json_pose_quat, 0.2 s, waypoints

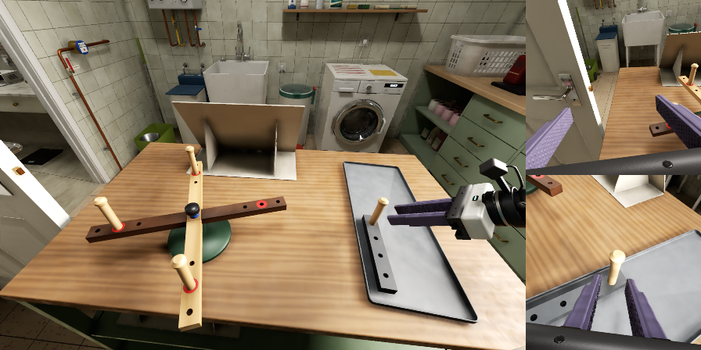R 378 -450 96, 63 32 -71, 45 -89 0, 37. L 450 397 331, 89 -16 -42, -17 -98 0, 128. Base. Camera 152 -25 502, 74 -23 -63, -30 -95 0
{"right": {"position": [0.378, -0.450, 0.096], "rotation": [0.088, -0.898, -0.215, -0.373], "gripper": 0.037}, "left": {"position": [0.450, 0.397, 0.331], "rotation": [0.048, 0.840, -0.073, 0.536], "gripper": 0.128}, "base": [0.000, 0.000, 0.000]}

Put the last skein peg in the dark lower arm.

{"right": {"position": [0.382, -0.448, 0.093]}, "left": {"rotation": [0.048, 0.839, -0.074, 0.536]}}
